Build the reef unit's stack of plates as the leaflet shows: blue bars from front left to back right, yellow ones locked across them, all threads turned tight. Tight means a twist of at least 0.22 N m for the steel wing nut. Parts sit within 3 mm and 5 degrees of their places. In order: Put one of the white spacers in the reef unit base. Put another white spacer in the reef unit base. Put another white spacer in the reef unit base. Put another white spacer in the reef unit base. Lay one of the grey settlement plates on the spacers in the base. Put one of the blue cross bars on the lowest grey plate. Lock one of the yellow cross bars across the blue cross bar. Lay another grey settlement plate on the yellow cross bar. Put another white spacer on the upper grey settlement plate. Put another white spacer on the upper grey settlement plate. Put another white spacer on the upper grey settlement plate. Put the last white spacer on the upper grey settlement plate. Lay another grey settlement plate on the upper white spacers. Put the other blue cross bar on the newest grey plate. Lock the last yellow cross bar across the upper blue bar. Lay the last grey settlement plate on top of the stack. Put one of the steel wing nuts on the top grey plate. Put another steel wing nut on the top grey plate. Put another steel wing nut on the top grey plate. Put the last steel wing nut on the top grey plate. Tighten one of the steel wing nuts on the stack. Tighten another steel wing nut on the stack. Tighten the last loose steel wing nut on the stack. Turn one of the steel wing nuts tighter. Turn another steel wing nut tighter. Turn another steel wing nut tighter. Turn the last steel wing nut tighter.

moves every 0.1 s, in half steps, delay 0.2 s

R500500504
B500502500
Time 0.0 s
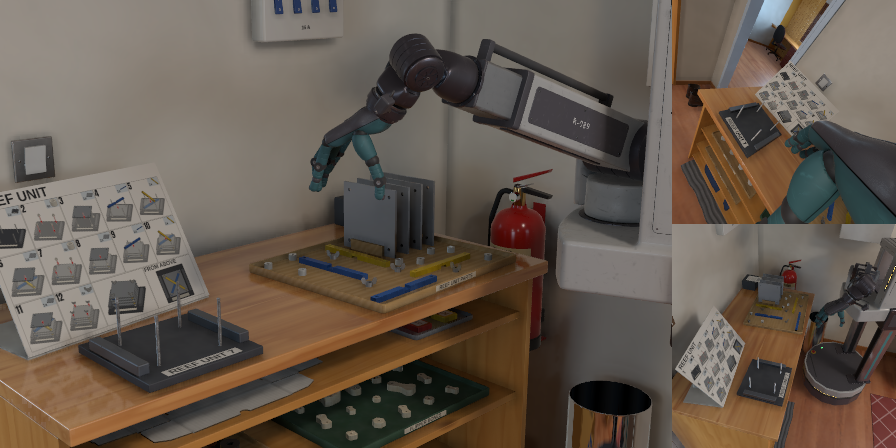C515 R505584610500600501411500545093t515490622i521603619m504605623r487605619l472601598e551541614

B500509500
B499517500
R496500498 B499526500
B499533500
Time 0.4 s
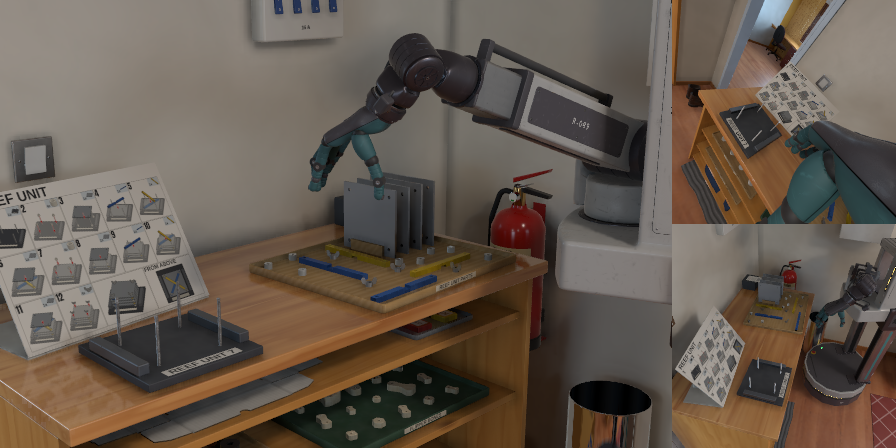C515 R504584608500600500411500545093t515490622i521603619m504605623r487605619l472601598e550542613

B499540500
B499545500
B499550500
B498553501
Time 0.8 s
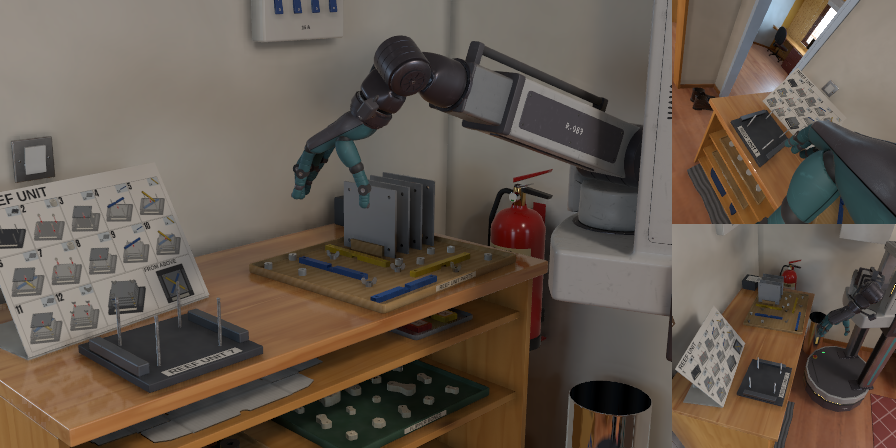C515 R497584593500600501411500545093t515490622i521603619m504605623r487605619l472601598e544541600

B498555501
B499556500
R498500504 B499555500
B498552500
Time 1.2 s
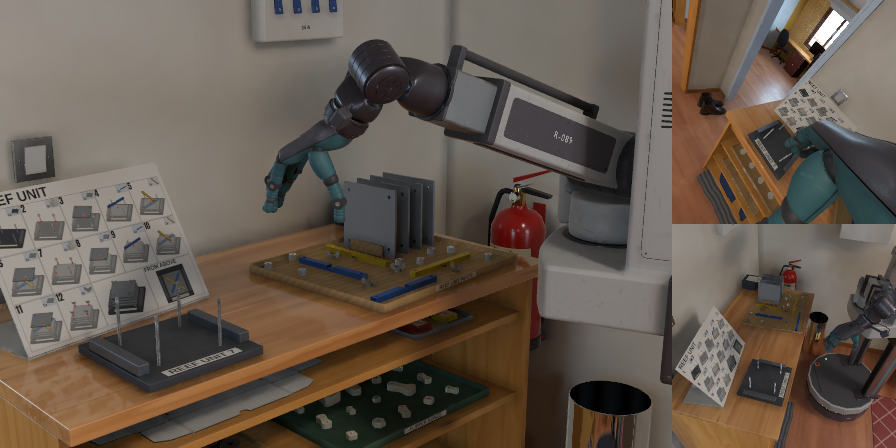C515 R487584571500600501411500545093t515490622i521603619m504605623r487605619l472601598e535541579

B498550500
B499545500
B499538500
B499531500
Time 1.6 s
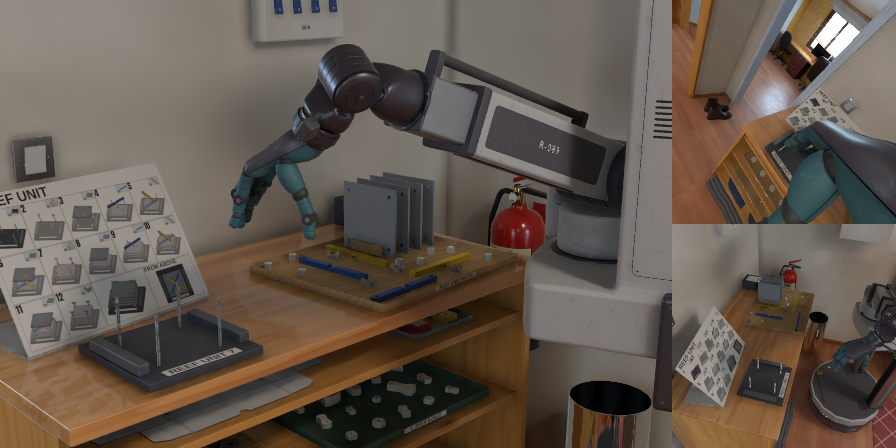C515 R477584551500600501411500545093t515490622i521603619m504605623r487605619l472601598e525541558

B499524500
B500516500
hold
hold
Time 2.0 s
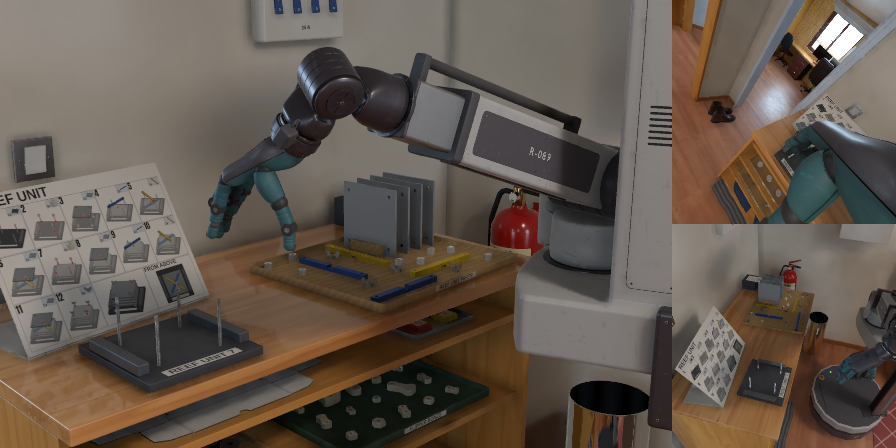C515 R472584539500600501411500545093t515490622i521603619m504605623r487605619l472601598e519541545

hold
hold
hold
hold
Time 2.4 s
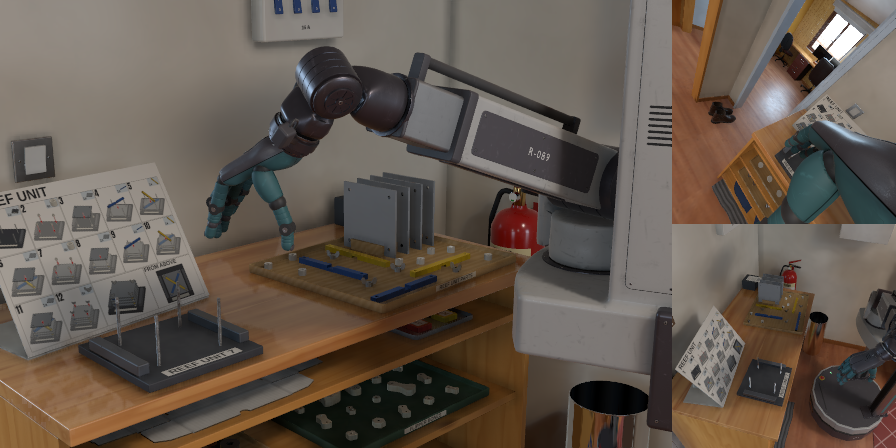C515 R472584539500600501411500545093t515490622i521603619m504605623r487605619l472601598e518541544

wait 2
Ri499500500m500497500
Ri498500500m500484501r500487503l500496502
Ri496500500m500453490r500461499l501477507
Ri495500500m501443474r502436478l506450499
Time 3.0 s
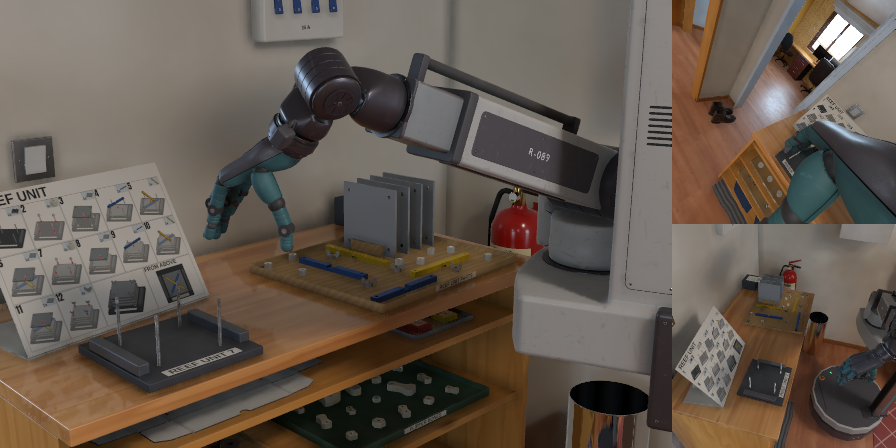C515 R472584539500600501411500545093t515490622i521603619m504604623r487605619l472601598e518541543

Rm503452465r503444462l509442479
Rm502476473r503467462l508456468
Rr501489477l505480475
Rm500497495r501497491l502495490
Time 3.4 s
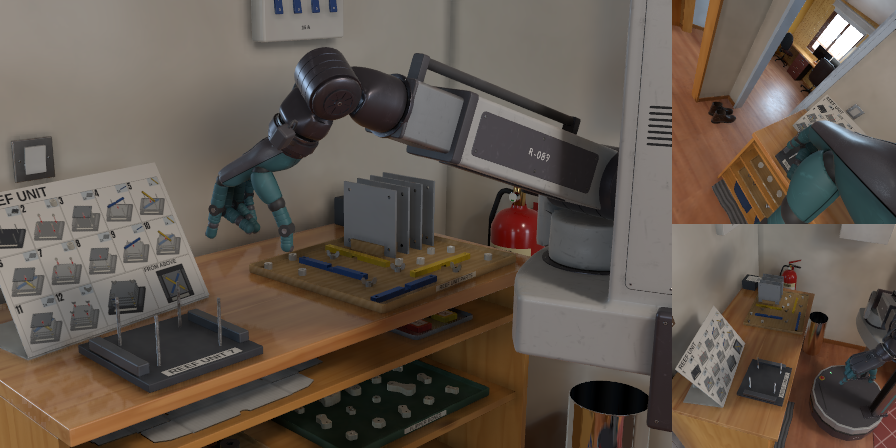C515 R472584539500600501411500545070t515490622i516603619m505545601r489543603l477553599e518541543

Rt500501500i500499500m500499498r501499496l502498494
R495502520t500505500i500496501
R491504541t500508500i500493502
R487510567498502500500t500510500i500491503
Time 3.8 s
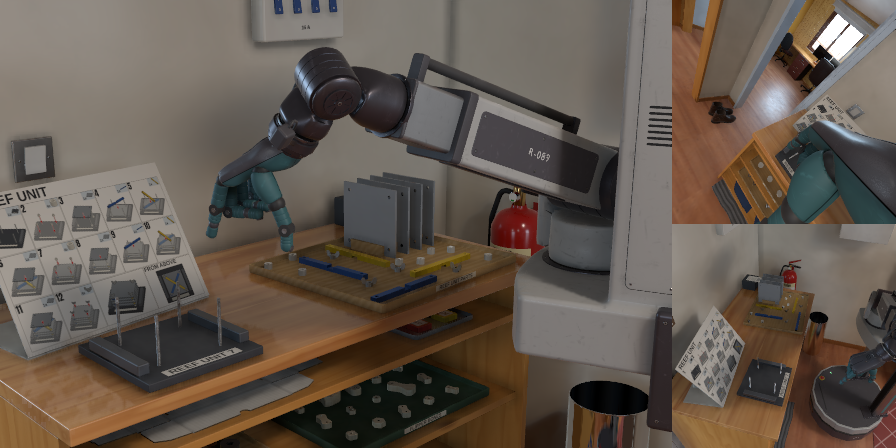C515 R472584539500600501411500545065t515490622i515603619m506536587r491532580l480533575e518541543

R481516589498502502500t500511500
R478518601498502502500t500511500i500494501
R478520605498504502500t500511500i500493501
R478520607t500509500i500492501
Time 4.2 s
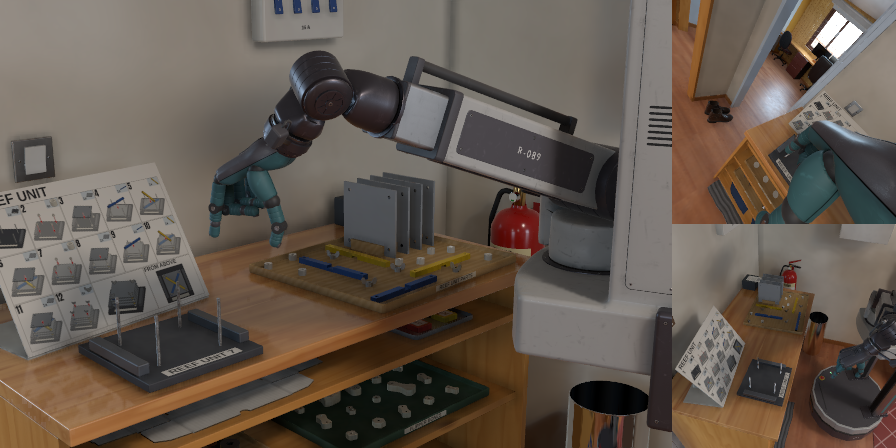C515 R469586552500600500411500546049t515501622i516594621m506536587r492532579l481532571e516544555

R476520607500502502500t500507500i500492501
R476520605498502502500t500505500i500491501
R478520605498504502500t500504500i499490500
R480520605t500504500i499489500
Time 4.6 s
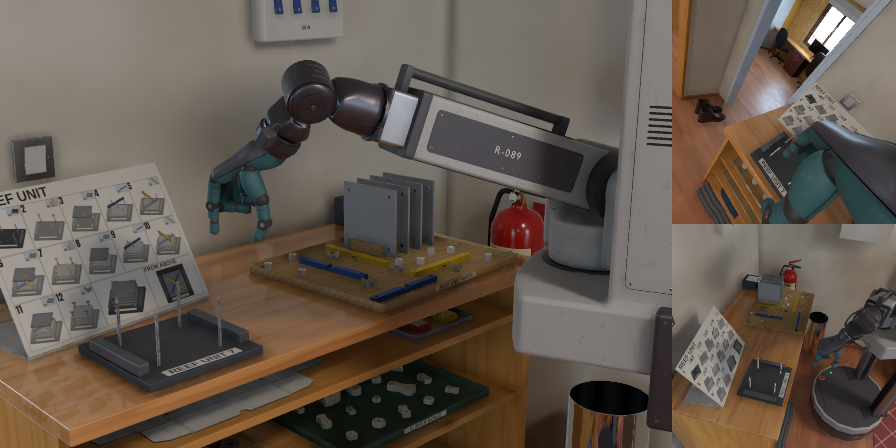C515 R464591575499600498412500547033t515513622i516585623m506536587r492532579l481532571e514548574

R480522605500502502500t500505500i500490500
R482524605500504502500t500506500i500496500
R486524605500504502500t500507500i500497500
R490526608498502502500t500503500i500498500
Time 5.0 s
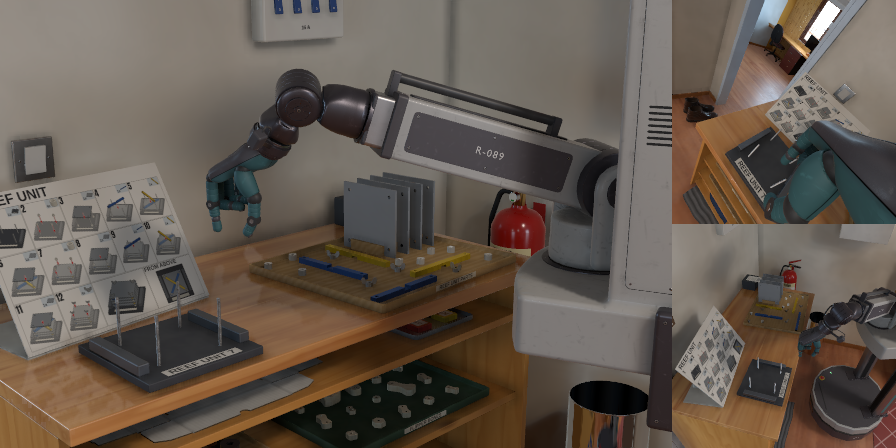C515 R460595594498600496413500549023t515517622i515574623m506536587r492532579l481532571e511552592

R492526608498502502500t500506498i501488498m500499499r500499498l501500498
R494528606500504502500t500500499i500499500m500500501r500500499l501500499
R496528604500504502500t500502500m500500501
R502530604m500501500
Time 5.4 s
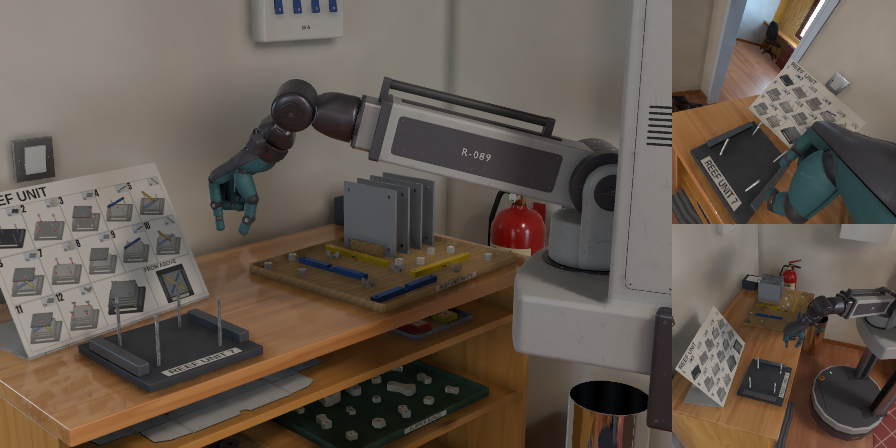C515 R457601620497600494414501551012t515524622i515567623m506536587r492531578l482532571e509557611

R504532605498504502500
R506534605
R510534603
R514534603500504502500
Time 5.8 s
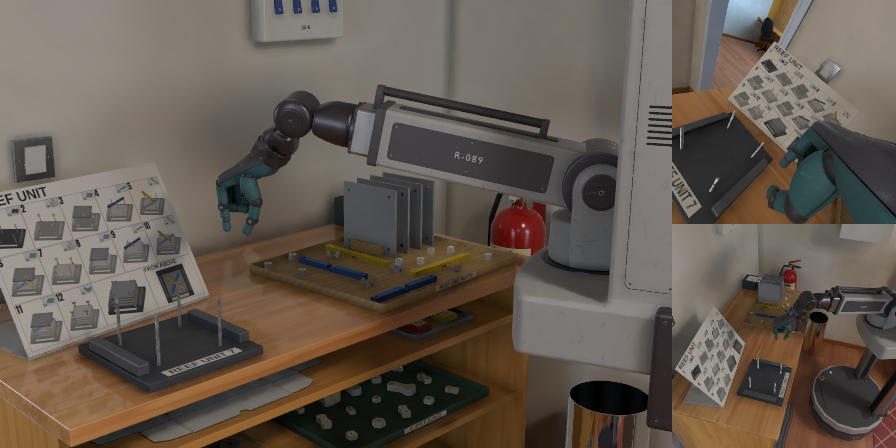C515 R458608643496600493415500553012t515526622i515569623m506537587r492532578l482532570e509562629

R516536602498504502500
R519538600
R521538600500504500500
R525540598500504502500
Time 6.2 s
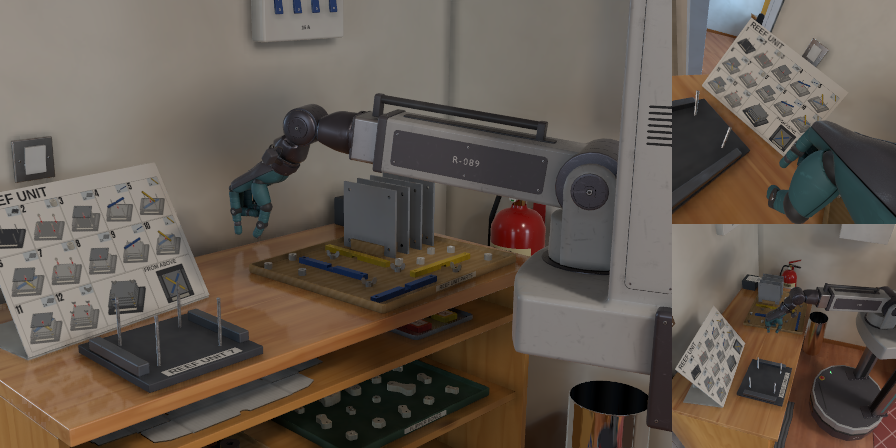C515 R461616665495599491416500554012t515526622i515569623m506537586r492532578l482532570e511568647

R527540596498504502500
R529540596
R531540597500502500500
R533542595500504502500
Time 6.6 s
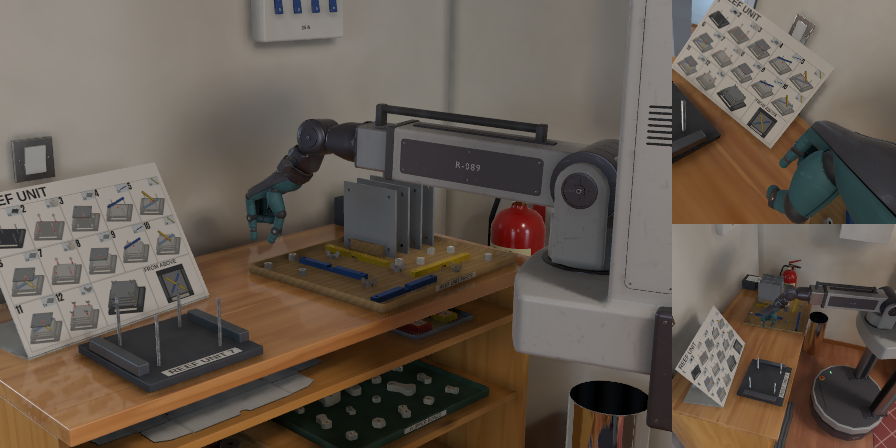C515 R466625686493599490417500556012t515526622i515569623m506537586r492532578l482532570e515575665

R533542595
R531542595498502500500
R531542595498502500500
R529540588500504502500
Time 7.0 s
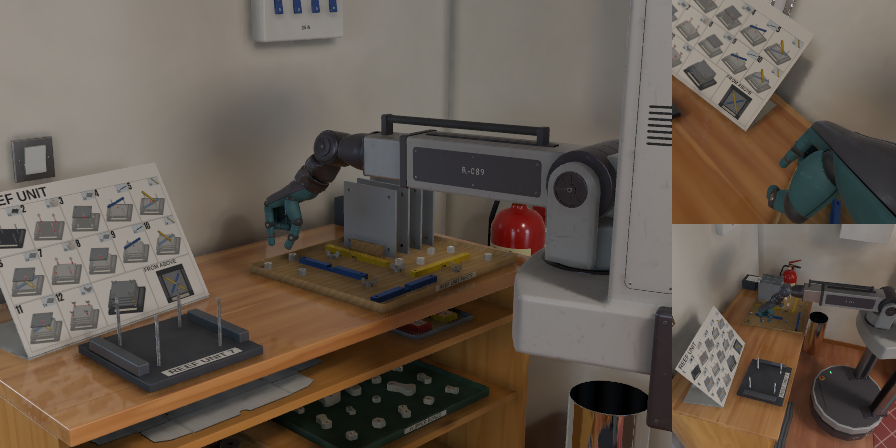C515 R473634707492599489418500558012t515526622i515569623m506537586r492532578l482532570e520583682

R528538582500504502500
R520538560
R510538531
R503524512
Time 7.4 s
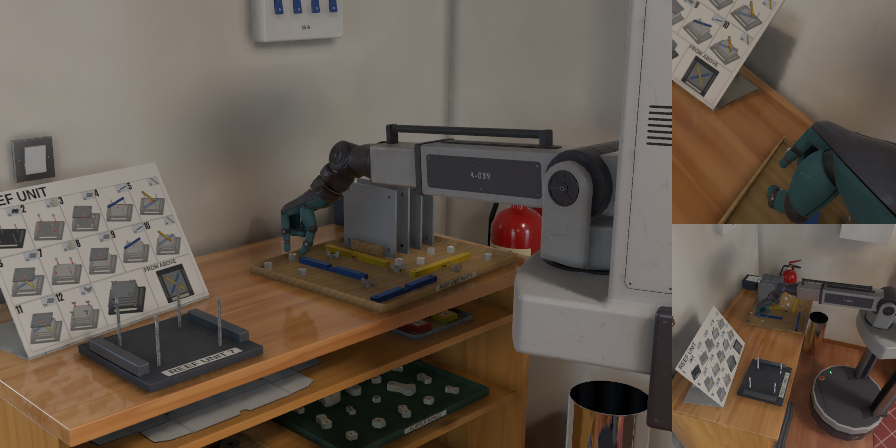C515 R480643727491599487419500559012t515526622i515569623m506537586r492532578l482532570e525591700

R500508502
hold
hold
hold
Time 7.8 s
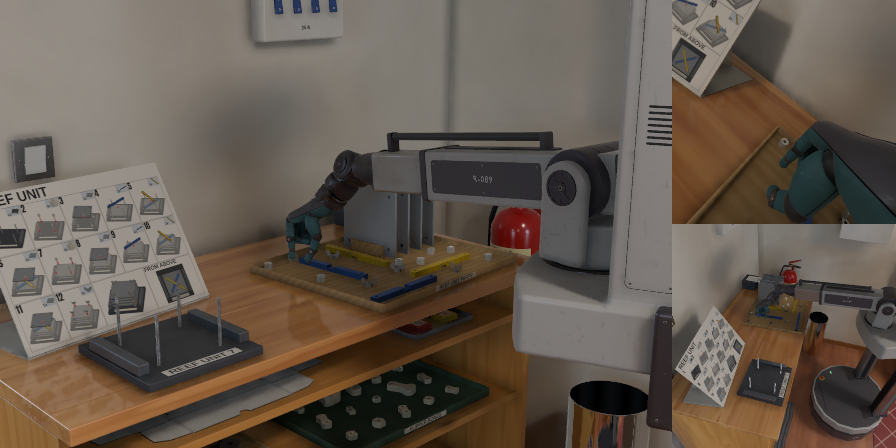C515 R482648731491599487420500559012t515526622i515569623m506537586r492532578l482532570e526595704

R509494491
R520490479
R534488468
R543488459
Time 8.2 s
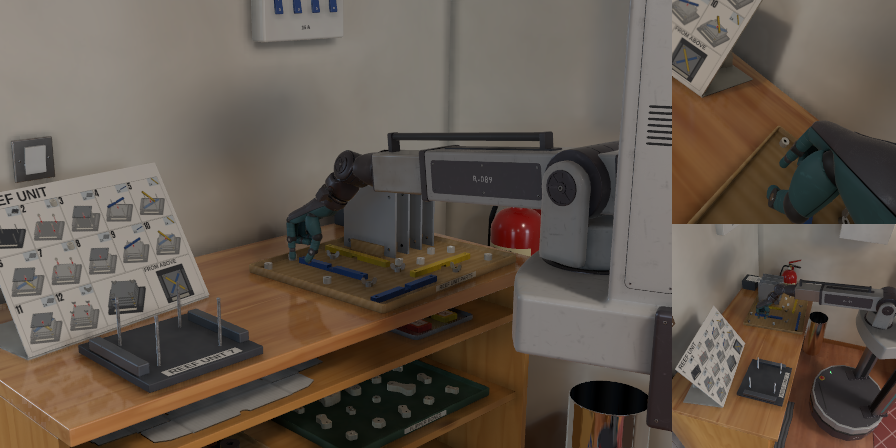C515 R483648730491599488420500559012t515526622i515569623m506537586r492532578l482532570e526595703

R545492455
R541500459
R528512474
R511522489
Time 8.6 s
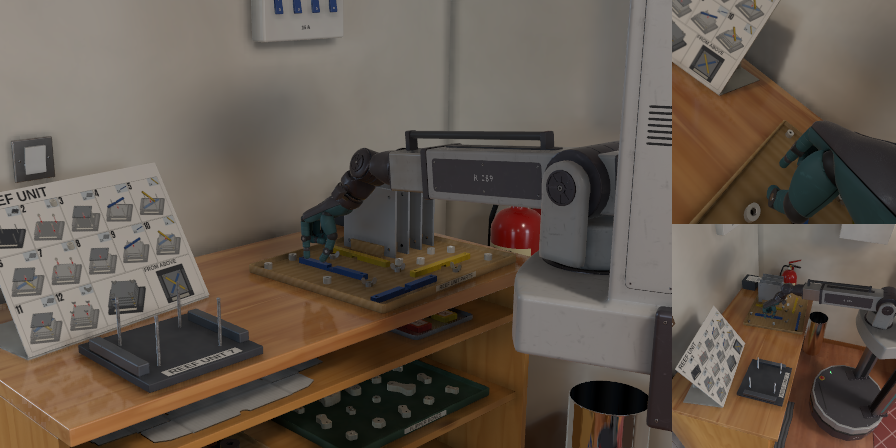C515 R491645722491599488420500560012t515526622i515569623m506537586r492532578l482532570e535593694

R502516498
hold
hold
hold
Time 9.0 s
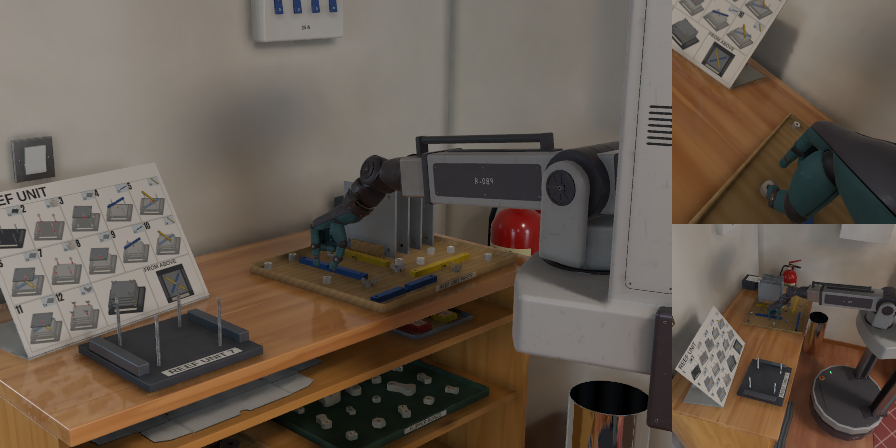C515 R495648718491599488420500560012t515526622i515569623m506537586r492532578l482532570e539595690

hold
hold
R498502502
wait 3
R504488496500502498500
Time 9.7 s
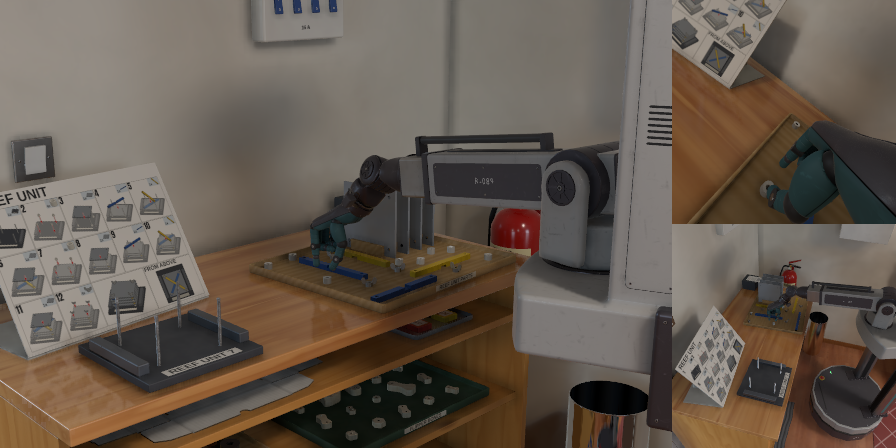C515 R495648718491599488420500559012t515526622i515569623m506537586r492532578l482532570e539595691

R509478491
R507494492
R502516498
R500518500
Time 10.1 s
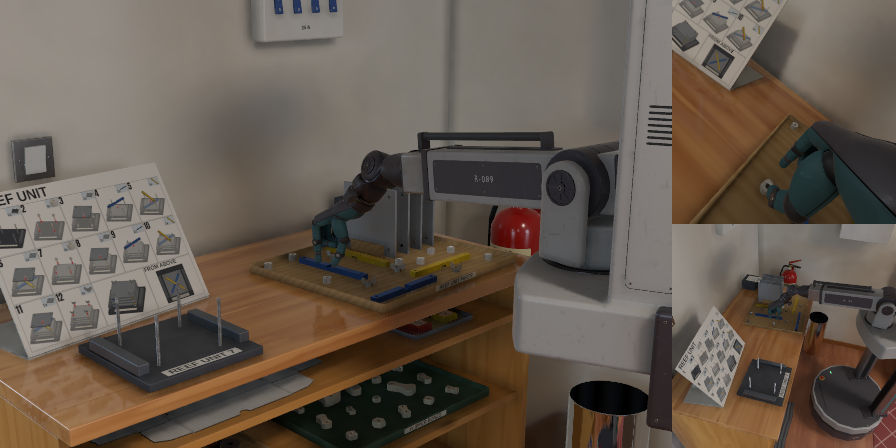C515 R496646717492599488420501560012t515526622i515569623m506537586r492532578l482532570e539593689

hold
hold
hold
R498514504
R498530504500500502500
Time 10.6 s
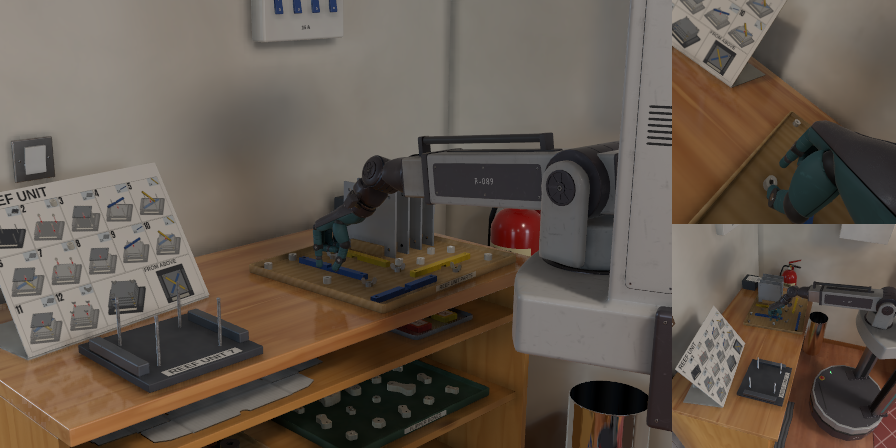C515 R497648716492599488420501560012t515526622i515569623m506537586r492532578l482532570e540595689

R498532504
R498528502
R498516500
hold
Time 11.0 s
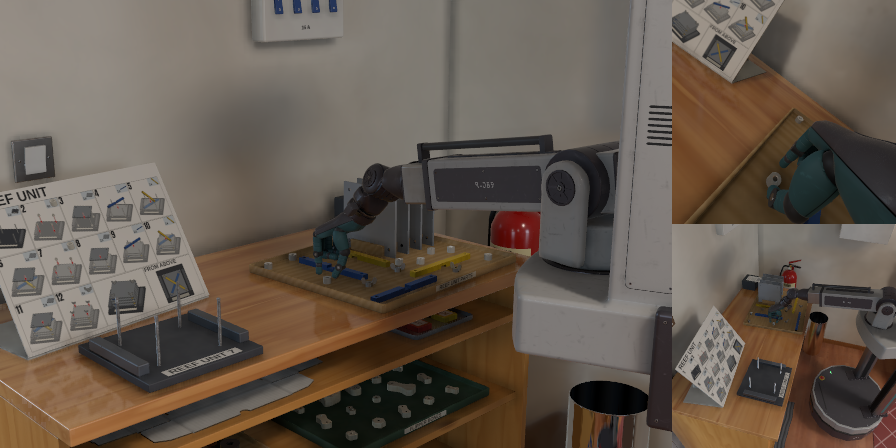C515 R497653717491599488420500560012t515526622i515569623m506537586r492532578l482532570e540599689

R500500500
hold
Rt500502500i500497500
R498502502t500505500i501494499
Ri501494499
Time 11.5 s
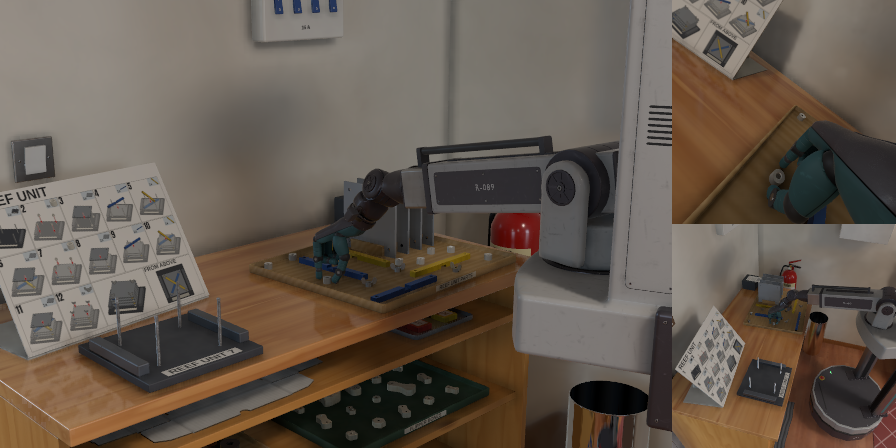C515 R497655717491599488420500560011t515526622i515569623m506537586r492532578l482532570e540601689

Rt499505500
Rt500504500i500501500
Rt500504500
Rt500501499i499503500m500499500
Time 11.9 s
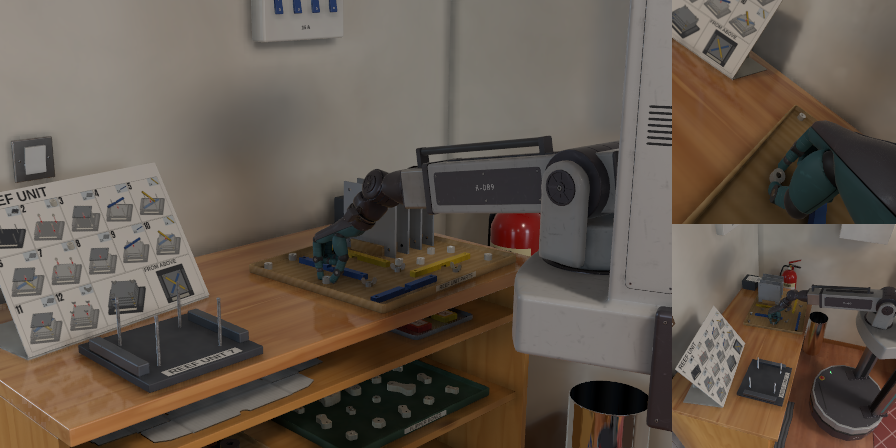C515 R496655717491599488420500560003t515531622i516563622m506537586r492532578l482532570e540601689

Rt500505498i500498500m500499498r500499498l501500499
Rt501510496i501492499m500498496r500499496l501499496
Ri501491498m500498496l502499496
Rt501509497i501490498m500498496r500499496l502499496
